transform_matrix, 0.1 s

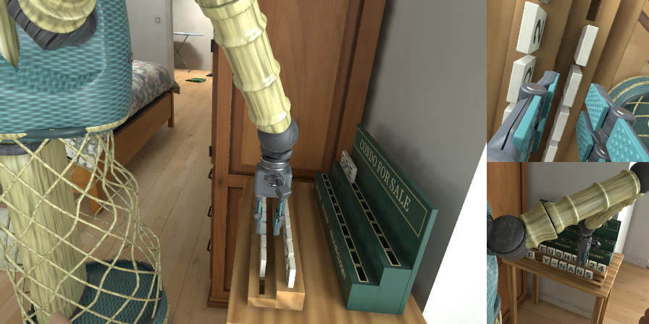R 574 -433 125, 0 0 -100, -98 18 0, 30. Base. Camera 405 -1099 581, 13 91 -40, 99 -12 6
matrix: -0.181 -0.983 -0.002 0.574 -0.983 0.181 0.003 -0.433 -0.002 0.003 -1.000 0.125; gripper: 0.030
base: 0.000 0.000 0.000

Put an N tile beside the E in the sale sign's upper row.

matrix: -0.181 -0.983 -0.006 0.569 -0.983 0.181 0.000 -0.431 0.001 0.006 -1.000 0.121
base: 0.000 0.000 -0.001
